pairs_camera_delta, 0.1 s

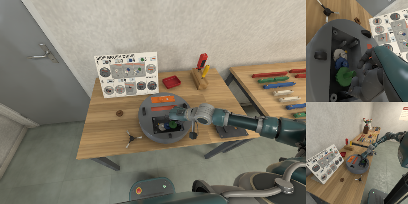R 119 111 691, 0 42 91, -93 -34 16, 11, tips 18 29 106, 18 65 108, 6 43 74, -10 41 63, -21 39 58. Base. Camera 1491, 0 -59 -81

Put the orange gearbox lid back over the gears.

position x=-9 y=-29 z=+2 rotation rx=-1.6 ry=-2.4 rz=-3.3 grip=-1 thumb thumb_x=+0 thumb_y=+0 thumb_z=+0 index index_x=+0 index_y=+0 index_z=+0 middle middle_x=+0 middle_y=+0 middle_z=+0 ring ring_x=+0 ring_y=+0 ring_z=+1 little little_x=+0 little_y=+0 little_z=+1 | base forward=+0 left=+0 turn_left=+0.0
